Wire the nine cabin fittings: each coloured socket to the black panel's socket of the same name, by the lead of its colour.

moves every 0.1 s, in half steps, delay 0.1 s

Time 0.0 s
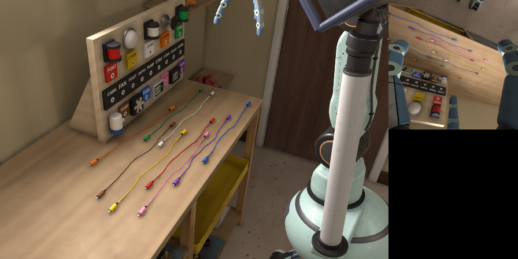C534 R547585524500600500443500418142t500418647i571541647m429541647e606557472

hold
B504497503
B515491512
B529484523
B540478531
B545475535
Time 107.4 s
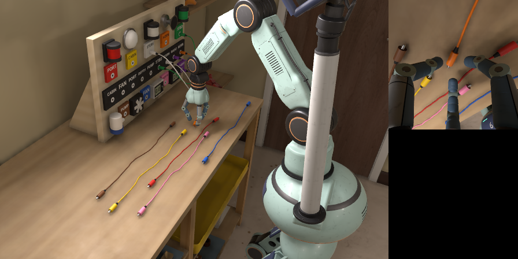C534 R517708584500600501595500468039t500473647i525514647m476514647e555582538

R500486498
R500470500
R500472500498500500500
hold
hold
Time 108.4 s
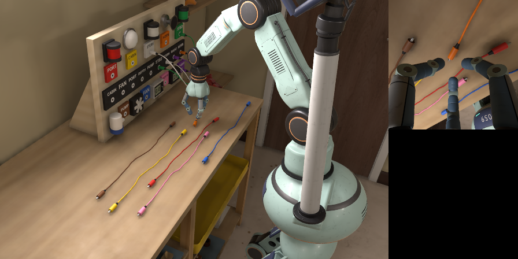C534 R516700584498600498598501479030t500477646i520512646m480512646e558579536

R498486510492444508500t500509497i489493495m511493495
R498498512490442508500t500502500i499499500m502499500
R498504512490442508500t500508497i490494496m510494496
R498506510492442510500t500497501i504502502m497502502
R500502510492442510500
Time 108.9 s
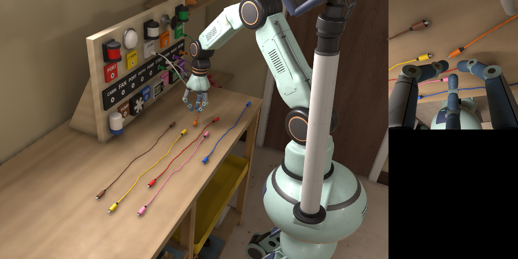C534 R516697587495599489595508529015t500484645i513507645m487507645e559581540

R500500510492444512500t500496502
R500498510492442514500
R502498510492442512500
R502502508492444512500
R502512508492446514500
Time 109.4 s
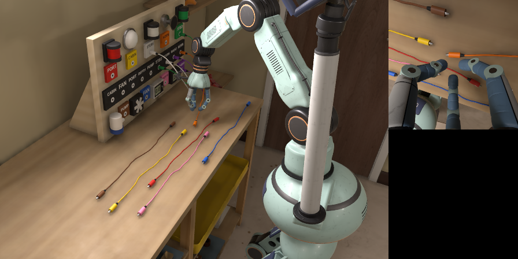C534 R516697589493597478565521573022t500481646i517509646m484509646e559585545

R502522508492448514500
R500528508492454512500
R500530504494464510500
R502530502496474508500
R502518502498486504500
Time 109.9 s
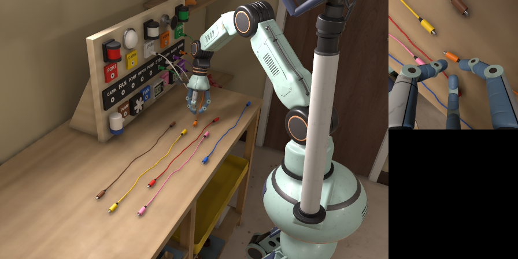C534 R516702591493595469524532592022t500481646i517509646m484509646e557592551

hold
hold
hold
R500516486502500500500
R500532476502498500500
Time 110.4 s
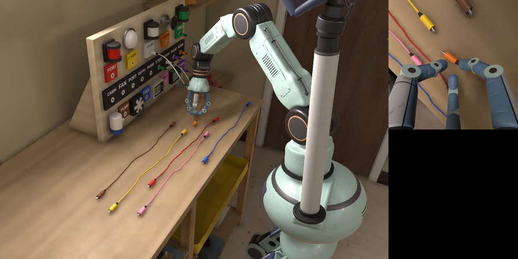C534 R516705591494594468518533593022t500481646i517509646m484509646e557594553

R498534482
R498528494t500498500i502501500m498501500
R500522500
R500514502
R500506498
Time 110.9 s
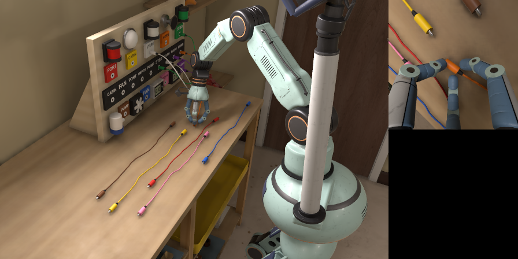C534 R516713588494595468517533593025t500479646i518510646m482510646e555596553

R500504494
R500506492
R500506494t500499501
R500508494i500501501m499501501
R498508494
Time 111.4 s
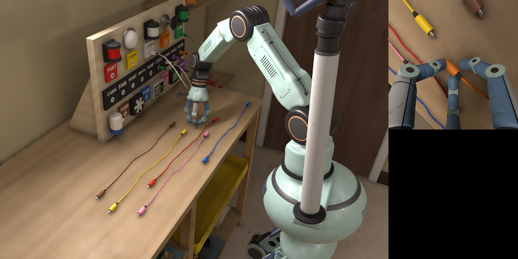C534 R516713587494595468517533593026t500478647i518510646m482510646e554596553

Ri497499501m503498501
R500508496i497498501
Ri497498501m503498501
Rt500504499i497499499m503499499
R500508498t500507497i495498497m505498497
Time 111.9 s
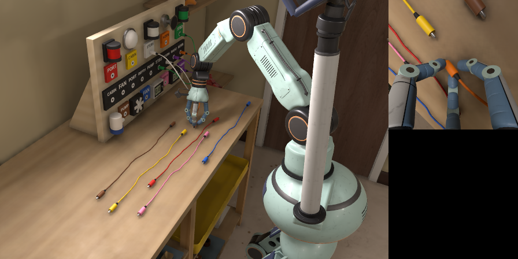C534 R516713586494595468517532593020t500478647i514508646m486508646e554595553

hold
Rt500505498
hold
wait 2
R500500502
R500496502
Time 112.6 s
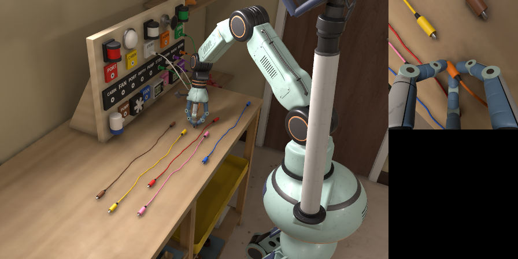C534 R516713586494594468517533593015t500481645i512507644m488507644e554595553

R500492500
R500484498t500505499i496496498m504497498
R498464498i495496497m505496497
R498440500t500505499i493495497m507496497
R498412500t500507497i492495496m508496496
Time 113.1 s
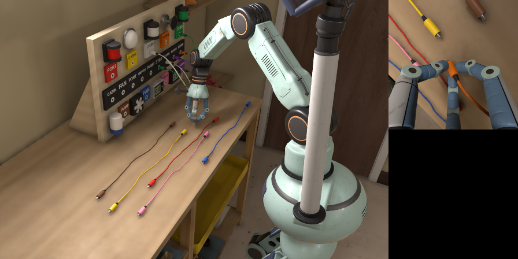C534 R515707586494595468517532593012t500483645i511506644m489506644e555593551

R498390500t500508497i491495496m509496496
R500378500t500508496i490495495m510495495
R502372500500502498500t500509496i489494494m511495495
R508368500504506500500i488494493m512494493
R518374498512512500500t500510495i487493492m513494493
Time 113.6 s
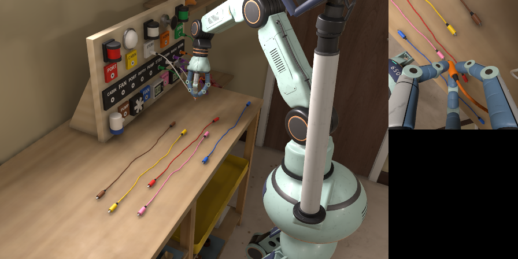C534 R516676586494595469518531593010t500484645i510506644m490506644e562580541

R532394498528524502500t500511495i486493492m514493492
R540420499542534507500t500512494i485492491m514493491
R534438506548538511500i485492490m515492490
R522446516550538513500t500513493i484491489m516492489
R510452528550538515500t500514493i483491489m517492490
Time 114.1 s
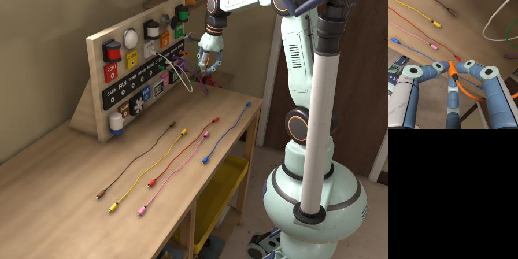C534 R524652587484599505543502590009t500484645i510506644m490505644e577563519

R504454538550536519500t500515492i482490488m518492489
R497456544550534527500i481490487m519491488
R491458548546532535500t500516491i480489486m520490487
R481468548539526543500
R475478550533522550500t500517490i479488485m521490485
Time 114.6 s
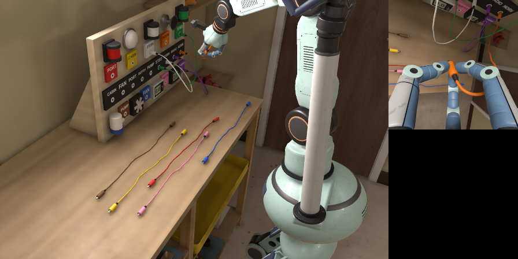C534 R523639600472580552572482567009t500485645i510506644m491505644e588558503

R475488552527518556500t500518490i478488484m522489485
R483494556523514558500t500519489i477488483m523489484
R493504564519510560500i476487482m524488483
R497516572515504562500t500520488i475486481m525488482
R497534578507496562500i475486480m525487481
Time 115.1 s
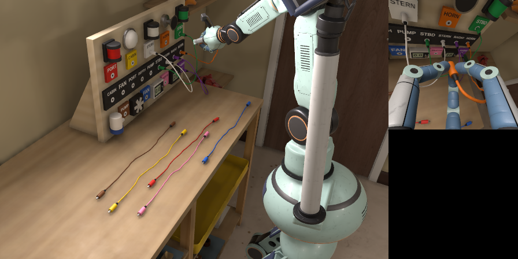C534 R518636615447544573583511555008t500486645i509506644m491506644e586559506

R493550580501486560500t500521487i474485479m526487480
R475564578495478554500t500522486i473485478m527487479
R455566577493476546500m528486478
R431544565496486526500t500523485i472484476m528486477
R415522551i471484475m529485476
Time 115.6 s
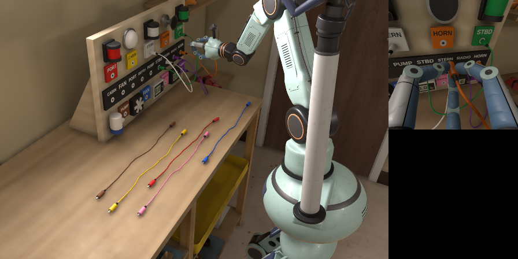C534 R510649636423514563561547564008t500486644i509506644m491506644e576573539

R420508533t500524484i471483474m530485475
R438508519500500500500
R466506512t500525484i470482473m531484473
R488504506t500524484i471483474m530485474
Rt500519489i475486481m526488481
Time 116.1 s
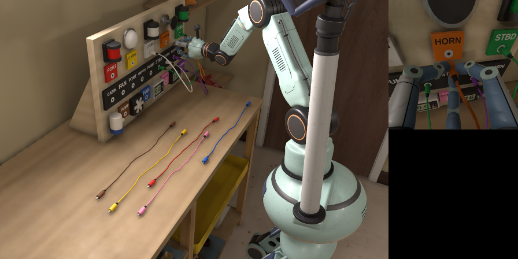C534 R494651643422512562559548565008t500486644i509506643m491506643e567582547

R500500500
hold
hold
R492500506500502500500
R484502510500504498500
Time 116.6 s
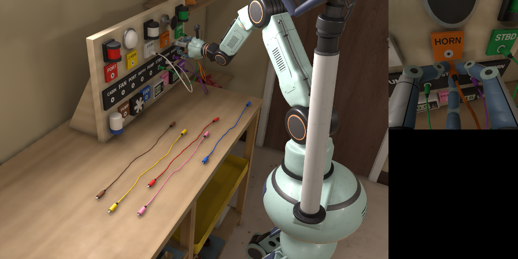C534 R494651643422512562559548565008t500486644i509507643m491506643e567582548

R480502512500504496500
R482502512498506498500
R484500512
R484500508
R486500508
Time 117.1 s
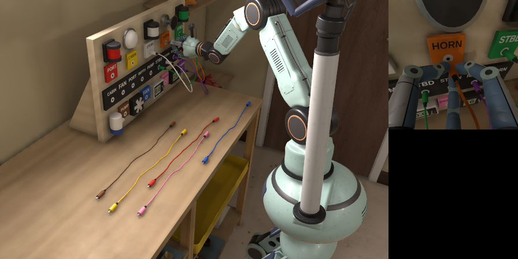C534 R489651646425514565562548562008t500486644i509507643m491506643e565584548

R486500508
R484502506500500498500
R482500508t500521487i473485478m527488479
R478500510t500524484i470483474m530486475
R476500510t500527482i468481470m533483471
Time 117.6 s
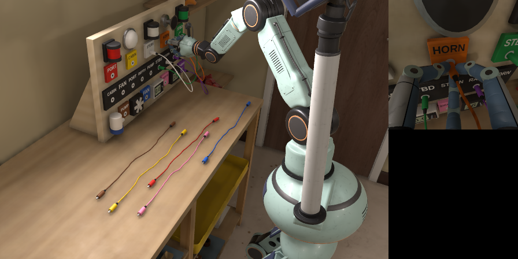C534 R486651647425514565563548562008t500487644i509507643m491507643e563585549

Rt500527481i467479467m534482468
Rt500527481i468478468m532479469
R486500508
hold
R488500506
R494500504
R498500502t500521487i474482478m526483479
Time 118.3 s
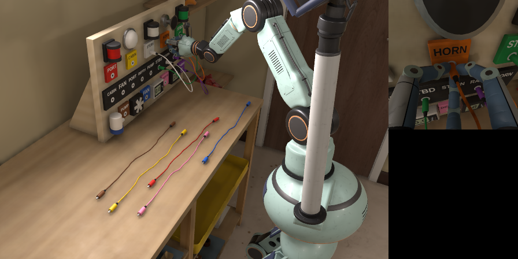C534 R485651648425515565563548562007t500487643i508508643m492507643e562586549

R498500500t500508496i490493494m510494494
Rt500499500i500501500m500501500
Rt500498500i502502500m498502500
Rt500496500i503502500m497502500
Rt500489501i511504501m489505501
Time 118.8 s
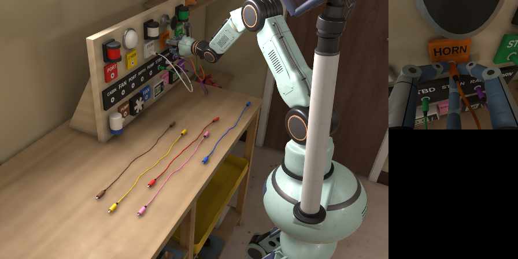C534 R485651648425514565562548562013t500484644i510510644m490509643e563586549

Rt500486502i513504502m488505502
Rt500484503i510503502m491504502
Rt500486504m495502502
Rt500487504
Rt500487504
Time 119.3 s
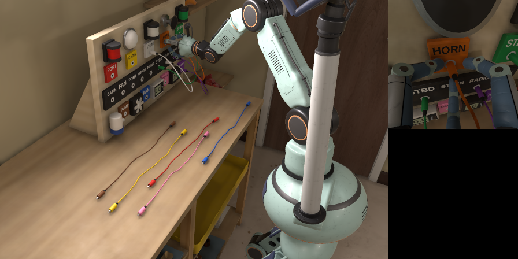C534 R486651648425514565562548562036t500475644i523514646m477514646e563586549

Rt500487504
Rt500486504
R498498498t500486504
R520498488t500486504
R550498475t500488504
R583494459t500502500
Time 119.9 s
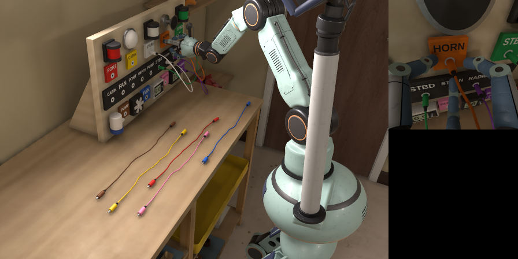C534 R489651646425514564562547562045t500462648i523514646m477514646e564585548

R601486447t500510498i499499500m501499500
R601474437t500512498
R597462439502498500500t500509498
R592442463510496494500t500505498i496497499m505497498
R590430495516492490500t500511496i486492494m515491494
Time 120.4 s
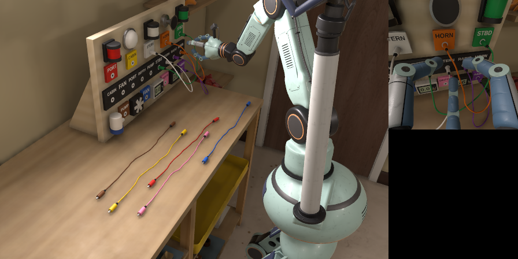C534 R516642630425513564562544564034t500474646i521512646m479512646e579569535

R590458533522486484500t500504499i496498499m504497499
R587504563526480480500t500509497i491495496m509494496
R573554573524476482500t500495503i508504504m491505504
R555590565522474484500
R531610544522472484500
